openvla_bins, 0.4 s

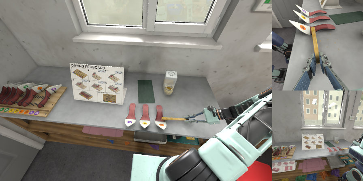R 363 206 791, -76 31 57, 4 -86 51, 13. Base. Head 6 49. Camera 762, 0 -66 -75

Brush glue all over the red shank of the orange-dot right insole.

113 129 131 128 128 128 17 128 128 128 128 128
